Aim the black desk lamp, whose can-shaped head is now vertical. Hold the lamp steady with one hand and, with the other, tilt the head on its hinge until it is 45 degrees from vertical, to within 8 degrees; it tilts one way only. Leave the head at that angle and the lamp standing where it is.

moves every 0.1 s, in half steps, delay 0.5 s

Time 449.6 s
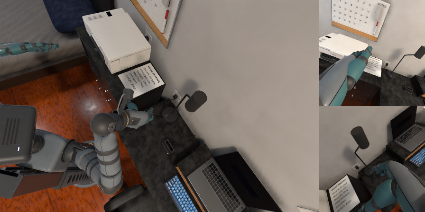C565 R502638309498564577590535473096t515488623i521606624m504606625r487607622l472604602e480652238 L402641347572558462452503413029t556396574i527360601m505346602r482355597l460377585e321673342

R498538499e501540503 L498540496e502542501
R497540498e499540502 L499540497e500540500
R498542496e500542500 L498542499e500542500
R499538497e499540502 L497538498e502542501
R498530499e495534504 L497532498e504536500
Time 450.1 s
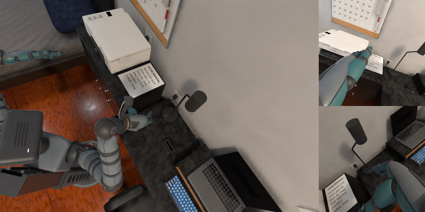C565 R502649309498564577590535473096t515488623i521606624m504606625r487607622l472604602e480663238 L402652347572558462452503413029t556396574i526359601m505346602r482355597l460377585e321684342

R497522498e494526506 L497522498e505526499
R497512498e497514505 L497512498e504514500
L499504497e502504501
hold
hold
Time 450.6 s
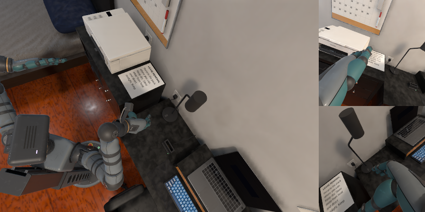C565 R502661309498564577590535473096t515488623i521606624m504606625r487607622l472604602e480674238 L402663347572558462452503413029t556396574i526359601m505346602r482355597l460377585e321695342

hold
hold
R510512503499498497500t500505501i500495501m500495500r500495500l500497502 L513514489504504500500
R521524508500496496500t500510501i500490501m500489500r500490500l500492504 L534530478509506501500
R535536511500494496500t500511501i500488501m500488500r500488500l500491504 L552542470512508503500
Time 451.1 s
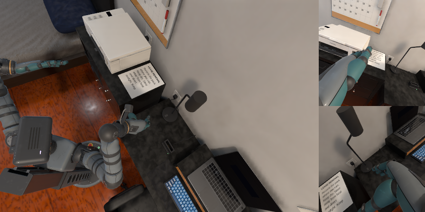C565 R502664309498564576590535473096t515488623i521606624m504606625r487607622l472604602e479678239 L402666347572558462451503413029t556396574i526359601m505346602r482355597l460377585e322698342

R545544514500492493500t500513500i500488500m500488500r500488500l501492504 L563550463517510503500
R551548516501492491500t500512500i500489500m500488500r500488500l501494503 L571556458520512502500
R551550516499492490500t500512500i500489500m500488500r500488500l500490502 L573560457519514504500
R551550516499492490500t500513500i500489500m500488500r500488500l500489502 L575562458519514504500
R551548516500492493500t500504500i500499500m500499500r500495500 L574562460520512502500
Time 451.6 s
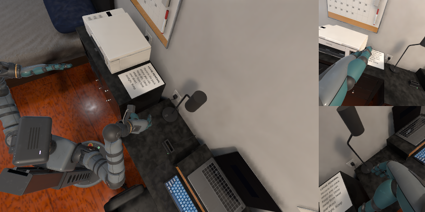C565 R505667310498565576591533474088t515495624i521597626m504598625r488599622l472599605e482680238 L407671344571560463449507414029t556396574i526359601m505346602r482355597l460377585e323700343

R551548516500492493500t501515498i500493499m500497499r500495500l500494500 L571564460520512502500
R551548516499492490500t500501500i500496500m500496500r500496500l500497500 L570564462517512503500
R551550516499492490500t500502500m500495500l500497500 L571566465517512503500e555506509
R554550515500492493500t500501500i500499500m500500501l500498500 L572568468520512502500e559506506
R554550515500494493500t501516497i500492498m500498499 L571568469518512501500e564512505
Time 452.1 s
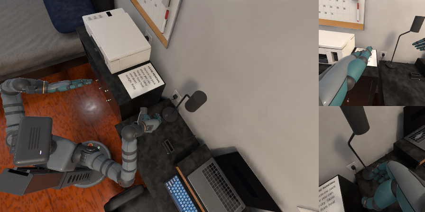C565 R520682315497565576595525482051t515514624i521580626m504580625r488580622l472584609e492693238 L428688333564569466438520424029t556396574i526359600m505346602r482355597l460377585e331703347

R551550516501494491500t500499500i500499500m500498500 L570570471517512503500
R546546517501492491500m500498500 L567568476517510503500
R545544519498492492500i500504501 L565568480515510502500
R547548518497494494500 L563572483515510502500
R549550515500496493500 L562576485518510501500
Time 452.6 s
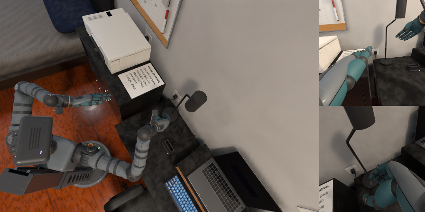C565 R536696320495566575598518490041t515520624i521575625m504578626r488576622l472578610e501708242 L449707324558577472429530436029t556396574i526359600m505346602r482355597l460377585e347705350

R549552515500494493500 L564578489516510500500e556520486
R549552519500494493500 L563582495515508502500e549500482
R548552521500494493500 L558584504515508502500e547510483
R545552522500494493500e495526520 L554586510515508502500e548534484
R544550523500494493500 L550588517515508502500e543556486
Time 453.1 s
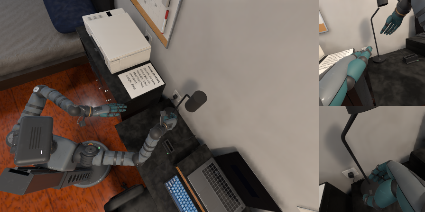C565 R550709326495567574599511497042t515519624i521575625m504575625r488576622l472578609e507730260 L468727319552583478421536450029t556396574i526359600m505346602r482355597l460377585e365712350

R543552525500496493500 L547588523513508501500e539576485
R537548524501496494500 L540582528511508502500e528586484
R531542523500496496500 L530572529509506501500e523582481
R522532517 L520556525507502500500e515562481
R515522513499500497500 L513542521505500499500e513536485
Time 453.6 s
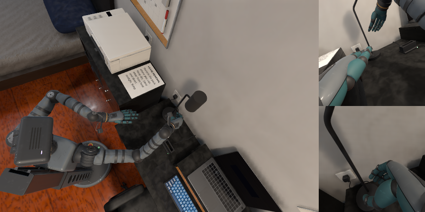C565 R564725332494568573600505504042t515518624i521575625m504575625r488576622l472578609e506739265 L485752319548587486416541464029t556396574i526359600m505346602r482355597l460377585e379717346

R508514507 L505524512503500499500e509514492
R500504500501500498500 Le505506496
hold
hold
hold
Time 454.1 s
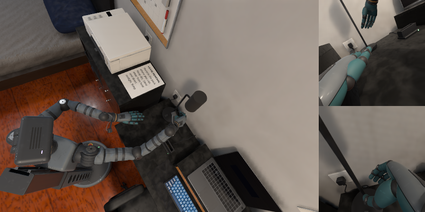C565 R574737339494568573600501508042t515518624i521575625m504575625r488576622l472578609e505741270 L495772326546588491414542473029t556396574i526359600m505346602r482355597l460377585e386737342

hold
R495498497
R493496496 L497498498
R493496496
hold
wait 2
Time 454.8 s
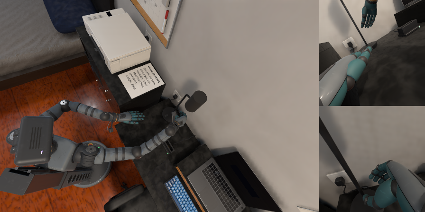C565 R575738339494568573600500508042t515518624i521575625m504575625r488576622l472578609e505741271 L495774328546588492414543473029t556396574i526359600m505346602r482355597l460377585e386739341

Re501494494
Re504484477
Re506476469
Re505474471
Re504470472
Re503468474
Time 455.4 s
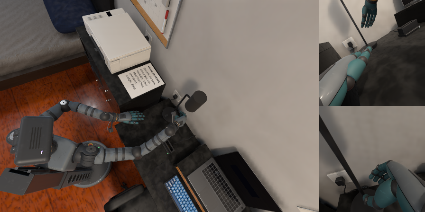C565 R574738339494568573600500508042t515518624i521575625m504575625r488576622l472578609e505742270 L495773328546588492414543473029t556396574i526359600m505346602r482355597l460377585e386739341

Re502472480
hold
hold
hold
R495510513t500503500i500497500m500497500r500497500l500498500
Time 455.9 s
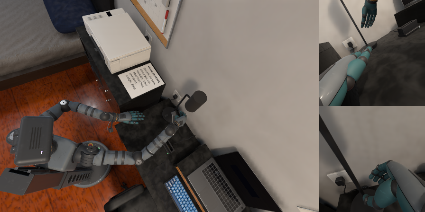C565 R574738339494568573600500508042t515518624i521575625m504575625r488576622l472578609e506735262 L495773327546588492414543473029t556396574i526359600m505346602r482355597l460377585e386739341

R493522528t500505500i500495500m500495500r500495500l500496500
R492530537i500495500m500495500r500495500
R493530535t500504500i500495500m500495500r500495500l500496500
R494526527t500503500i500495500m500495500r500495500l500496500
R494520518t500503500i500495500m500495500r500495500l500495500
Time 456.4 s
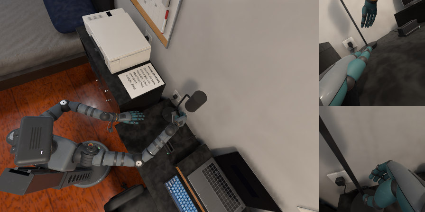C565 R575738339494568573600500508042t515518624i521575625m504575625r488576622l472578609e507731259 L495773327546588492414543473029t556396574i526359600m505346602r482355597l460377585e386739341

R493510508t500503500i500495500m500495500r500495500l500495500 Li500500499
R496502500t500503500i500495500m500495500r500495500l500495500
Rt499504500i500495500m500495500r500495500l500494500
Ri500494500m500495500r500495500l500494500 Li501496495
Rt500504500i500494500m500495500r500495500l500494500
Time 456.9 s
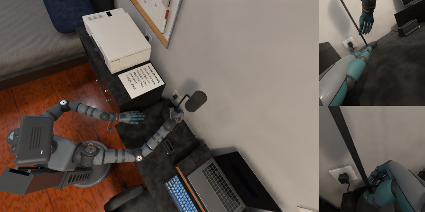C565 R574746349494568573600500508028t515525624i521567625m504567625r488567622l472572609e506736266 L495773328546588492414543473029t556396574i526359600m505346602r482355597l460377585e386739341

Rt500504500i500494500m500495500r500494500l500494500
Rt500504500i500499499m500499499r500494500l501494500
R495498497t500504500i500500499m500500499r500494500l501494500 Li500497496
R491500488500504500500t500504500l500495500
R488498477500508500500t500505500
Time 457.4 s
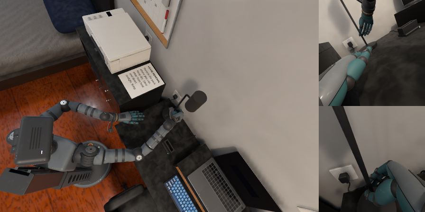C565 R574747350494568573600500508015t515529624i521559626m504559625r488560622l472563610e506737267 L495773327546588492414543473028t556396574i526360602m505346602r482355597l460377585e386739341

R486496469500510500500t500505500e501480454
R483496465501510498500t500505500i500497499e501446438
R479494472501510498500t500504500e493406440
R476496474500508500500t500501500i500499500r500502500l501502500e485376459
R474502473501508503500t501507497i499495498m500498499r500501500l501501500e483400478
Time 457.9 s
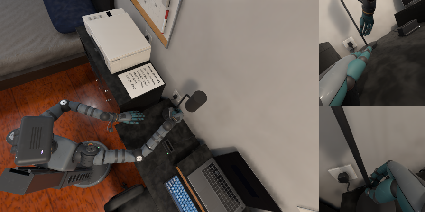C565 R573747348496568573600500506009t515535624i521561626m504558625r488551622l472554610e506737266 L495774328546588492414543473029t556396574i526359601m505346602r482355597l460377585e386739341

R471500470501512503500t500502500i500497500m500497500r500499500l500499500
R464498470500514500500i500497501m500496501r500499500
R456498472500516500500i500497501m500497501
R449500480500516500500i500494500m500495500 L497498498
R450500490500516500500t500506498i500496498m500498499
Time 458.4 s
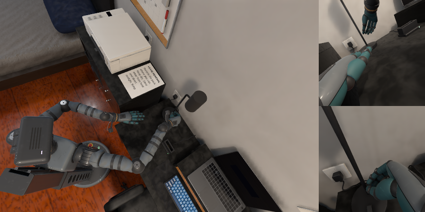C565 R570746342502568573600499498002t515541624i521558625m504558625r488551622l472553610e505715251 L495773327546588492414543473029t556396574i526359601m505346602r482355597l460377585e386739341

R457498498500514500500t501515495i499492496m500497498
R468498503500510500500t502519493i499491496m500497498
R483500502t501508497i499495498m500499499
Rt501502499i500496499m501500500
R497498498t501501499i500496499m500499500
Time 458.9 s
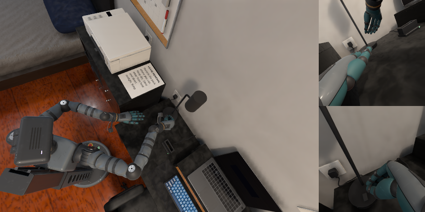C565 R559747334513568572598499482000t515542625i521553626m504552625r488551622l472552610e500702245 L495773327546588492414543473029t556396574i526359601m505346602r482355597l460377585e386739341

Ri500497499m500499500
R503498499500498500500t500501499i500498499m500501500r500501500l500501500
R517498498500492500500t500494500i500505500m500507500r500507500l500506500
R532500500500486500500t500484501i501513501m500511501r500516501l499514500
R544500500500482500500t500480501i500514501m500516501r500518500l500517500
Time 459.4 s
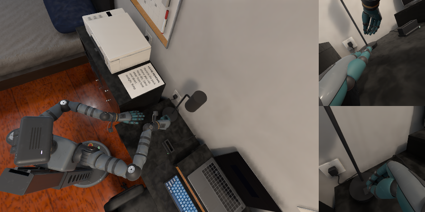C565 R554747335518568571597500476000t514545624i521554626m504553625r488551622l472552610e499702244 L495773328546588492414543473029t556396574i526359601m505346602r482355597l460377585e386739341

R549500503500480500500i500512499m500512500r500512499l500510500
R552496509500480500500t501493500i499506499l501508499
R549496515501482498500r500502500e521540531
R532498516501486498500e519546527
R515498518500492500500l500501500e517544526
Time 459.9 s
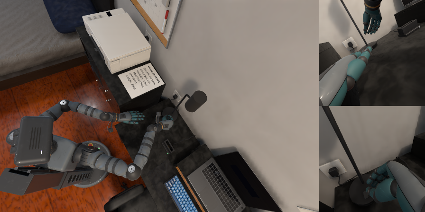C565 R559747335512568572599500484012t515534624i522562626m504561625r488562622l472562610e500702244 L495773328546588492414543473029t556396574i526359601m505346602r482355597l460377585e386739341

R511498518498494499500e511534525
R511498518499494497500e507520527
R506500522501494498500e505498535
R501498531502494501500
R497494533500494500500
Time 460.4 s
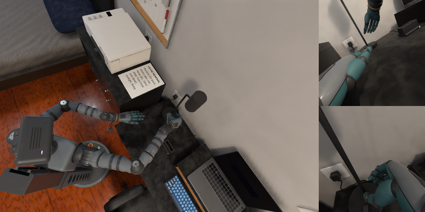C565 R571747339499568573600501500032t515523624i521570625m504570625r488571622l472573609e504710250 L495774328546588492414543473029t556396574i526359600m505346602r482355597l460377585e386739341

R494498527501496498500
R494498515
R494496503
R494498499500500500500
hold
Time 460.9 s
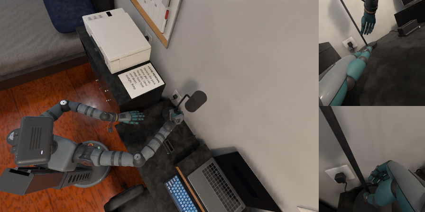C565 R574747346495568573600500506032t515523624i521570625m504570625r488571622l472573609e505712259 L495773328546588492414543473029t556396574i526359600m505346602r482355597l460377585e386739341

R493498496
hold
hold
hold
hold
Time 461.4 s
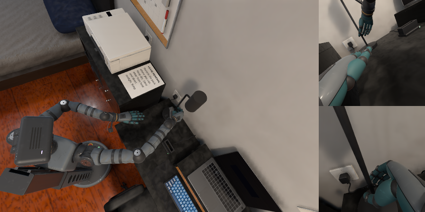C565 R574747350494568573600500508032t515523624i521570625m504570625r488571622l472573609e505711264 L495773328546588492414543473029t556396574i526359600m505346602r482355597l460377585e386739341

hold
R493498496
hold
R494496494
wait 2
Rt500504500i500496500m500497500r500496500l500496500
Rt500505500i500495500m500496500r500495500l500495500
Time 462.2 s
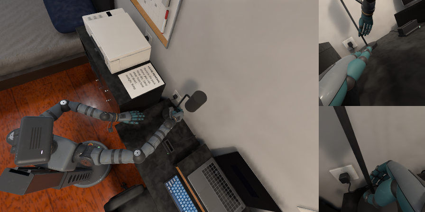C565 R574747350494568573600500508032t515523624i521570625m504570625r488571622l472573609e505711264 L495773328546588492414543473029t556396574i526359600m505346602r482355597l460377585e386739341

Rt500505500i500495500m500496500r500495500l500495500
Rt500505500i500495500m500495500r500495500l500495500
Rt500504500i500495500m500496500r500495500l500495500
Rt499504500i500495500m500495500r500495500l500495500
Rt499504500i500494500m500495500r500494500l500495500
Rt500505500i500494500m500495500r500495500l500495500
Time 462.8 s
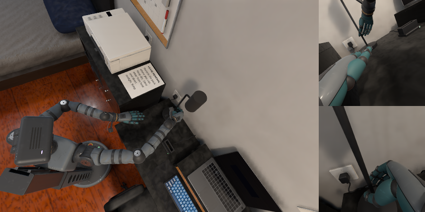C565 R574747350494568573600500508026t515526624i521567625m504568625r488568622l472570609e505711263 L495773328546588492414543473029t556396574i526359600m505346602r482355597l460377585e386739341

Rt500505500i500494500m500495500r500494500l501495500
Rt500505500i500494500m500495500r500494500l501495500
Rt500503499i500498499m500499500r500495500l500495500
Rt501511496i500494497m500498498
Rt502519492i499491495m500496497
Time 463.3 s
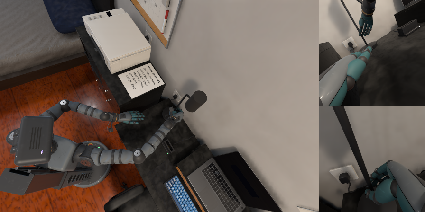C565 R574747350494568573600500508013t515533625i521559626m504561625r488560622l472562609e505711263 L495773328546588492414543473029t556396574i526359600m505346602r482355597l460377585e386739341

Rt502522491i499489495m500494497
Ri499489496m501493497r500499500l500499500
Rt502515495i499491497m501494498
Rt501513495i499493497
Rm500495498
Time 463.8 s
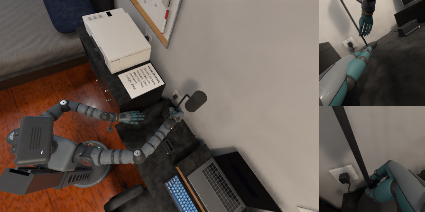C565 R574747350494568573600500508006t515536625i521555626m504558626r487552622l472554609e505711263 L495773328546588492414543473029t556396574i526359600m505346602r482355597l460377585e386739341

hold
Rt502516495i500492498m500494498
Rt502518494i499491497
R493498492t502519492i499490496m500493497
R491498483500504500500t502518493m501494497
R487498474500508500500t502519493i499489496m501493497
R481498468500510500500t502518493
R478496466500510500500 Li500500499
R474496464500510500500e493494464
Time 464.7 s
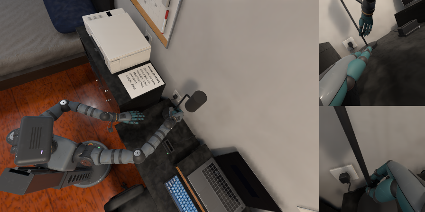C565 R574747350494568573600500508005t515537624i521554625m504558625r488551622l472553609e505711263 L495773328546588492414543473029t556396574i527359600m505346602r482355597l460377585e386739341

R469498461500512500500t502512495i500491496m500493497e487470467
R466498459500516500500t502514495i500490496 Li500496495
R460498461499516502500t503516494i500489495m500491496
R454498468499516502500t503514495i499492496m500492496
R449500477500518500500t503516494i499491497m501491496
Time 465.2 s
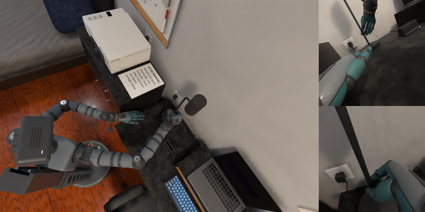C565 R571747345500568573600500501004t515538624i520555626m504559625r488551622l472553609e505711255 L495773328546588492414543473029t556396574i526359600m505346602r482355597l460377585e386739341

R451498488500516500500t501513495i499495498
R455498497501512503500t501515494i500494498r501497498
R468498500502508501500t501517494i500493497m500491496r501496498
R482498499t501516494r501494497
Rm500490495
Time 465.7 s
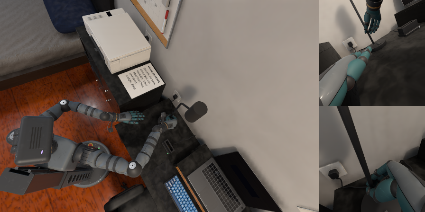C565 R563747336510568572599500487002t515539623i521552624m504559625r487551622l472553609e500701246 L495773328546588492414543473029t556396574i526360601m505346602r482355597l460377585e386739341

R494498499501500503500t500516494l501499500
hold
hold
hold
R484498507500504500500
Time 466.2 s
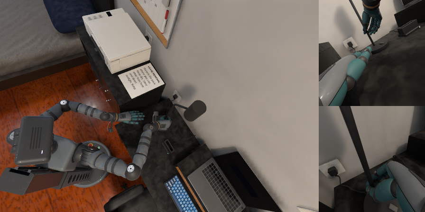C565 R554747334518568571597499477000t516540623i521552624m504559626r487553622l472553609e498700244 L495773328546588492414543473029t556396574i526359601m505346602r482355597l460377585e386739341

R469498517500506500500
R455498530501508503500e515520522
R449498535501510503500t500515494m500489495r502492496e520528530
R446498538503510502500e523538536 L497498498
R447498536503510502500e520532542
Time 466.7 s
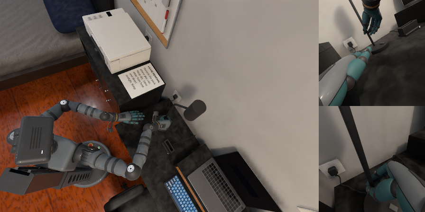C565 R554747335518568571597499476000t516540623i521551624m504559625r487553622l473552609e499700244 L495773328546588492414543473029t556396574i526359601m505346602r482355597l460377585e386739342

R451498532502510501500
R455498530501510503500 L497500498
R461498524502506504500
R468498519502504504500
R481498510
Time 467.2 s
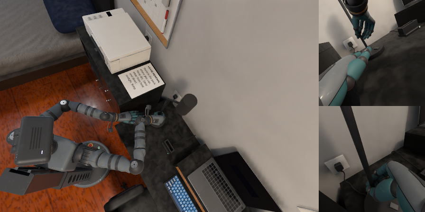C565 R543747343525568569594499467000t516541623i521551624m504558625r487553622l473552609e502705250 L495773328546588492414543473029t556396574i526359601m505346602r482355597l460377585e386739342

R488498505
hold
Rt499515494i499495498m501489494
Rt499511496i499496499m501491496r501494497
Rt500504499i500499500m500497499r500498499
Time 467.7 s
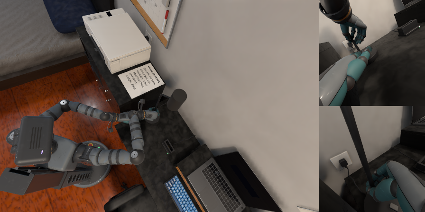C565 R535747349530568566591499460000t516541623i521551624m503558625r487553622l473552609e503702262 L495774328546588492414543473029t556396574i526359601m505346602r482355597l460377585e386739341

Rt500499500i501500500m500501500r500501500
Rt500499500i500501500m500501500r500501500l500502500
Rt500498499i500501499m500501499r500502500l500503500
Rt500497500i500502499m500501499r500502500l500504500
Rt500494500i500507499m500504499r500508500l500506500
Rt500488501i500515500m500510499r500513499l500512500
R497500498500500500500t500483501i500521500m501512498r501516499l500518500
Rt499481501i499521501m501519499r501516499l499520501
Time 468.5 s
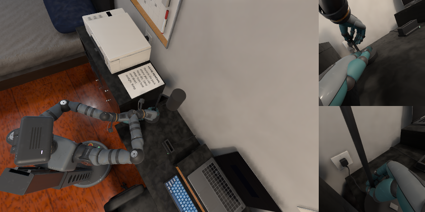C565 R534747349530568567592499460004t516539624i522554625m504562626r487555622l473553609e502701263 L495773328546588492414543473029t556396574i526359600m505346602r482355597l460377585e386739341

Rt499481500i499518501m500517500r500517500l499521500
Rt500481500i500516501m500516501r500518500l500519498
Rt500481500i500516501m500515501r500519500l501516496
Rt500482499i500513500m500516500r500515500l500514495
Rt500485498i500513498m500513499r500512500l500512494
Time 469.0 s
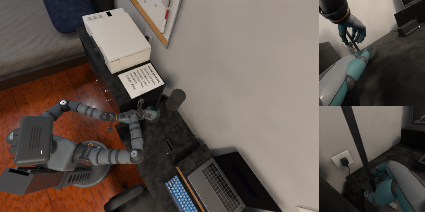C565 R534747350529568567592500460028t516527624i522568624m504572625r487569622l473567609e502701263 L495773328546588492414543473029t556396574i526359600m505346602r482355597l460377585e386739341

Ri500509498r500508500
Rm500503500r500507500
Rt500498500
hold
hold
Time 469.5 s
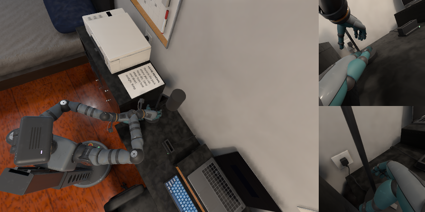C565 R534747349529568567592500460090t515495624i521598626m504601626r488598622l472599605e502701263 L495774327546588492414543473029t556396574i526359600m505346602r482355597l460377585e386739341

hold
hold
R497496494
R491486479
R483478465
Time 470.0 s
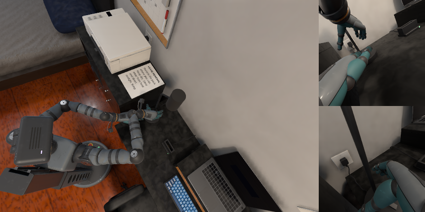C565 R534747349529568567592500460096t515488623i521606624m504606625r487607622l473601604e502701263 L495774327546588492414543473029t556396574i526359600m505346602r482355597l460377585e386739341

R484474460503500499500e509544461
R489472463505500499500e513572461
R487472471505498499500e506550469
R488470472508496498500e488484461
R499460469516494496500e472446445
R507450467525494493500e464448438 L497498498
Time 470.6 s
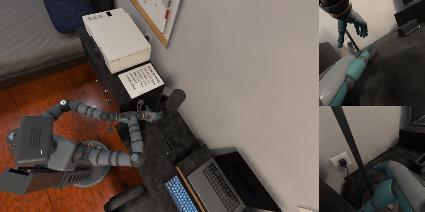C565 R532744345529568567592500460096t515488623i521606624m504606625r487607622l473601604e503704258 L495774328546588492414543473029t556396574i526359600m505346602r482355597l460377585e386739341

R510444467529494494500
R513440466532492493500
R512438463532490493500e461500436
R510436462532490493500e469526438
R510434462533490491500e477544445
